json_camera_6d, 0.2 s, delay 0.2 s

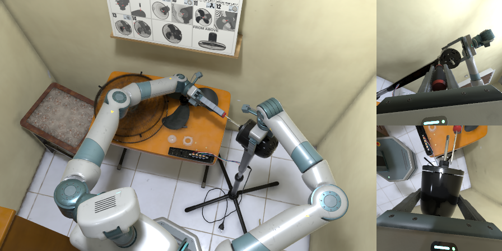R 287 65 1377, 6 44 89, 67 -68 30, 108. L 147 -53 1507, 74 56 -37, -30 -22 -93, 30. Base. Camera 2259, -3 -44 -90
{"right": {"position": [0.287, 0.065, 1.377], "rotation": [-0.743, -0.579, 0.337, 0.667, -0.683, 0.296], "gripper": 0.108}, "left": {"position": [0.147, -0.053, 1.507], "rotation": [0.605, -0.796, -0.005, -0.296, -0.219, -0.930], "gripper": 0.030}, "base": [0.000, 0.000, 0.000]}

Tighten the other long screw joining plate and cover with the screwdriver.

{"right": {"position": [0.288, 0.064, 1.378], "rotation": [-0.738, -0.585, 0.336, 0.672, -0.679, 0.294], "gripper": 0.098}, "left": {"position": [0.150, -0.055, 1.507], "rotation": [0.654, -0.483, 0.581, 0.145, -0.674, -0.724], "gripper": 0.000}, "base": [0.000, 0.000, 0.000]}
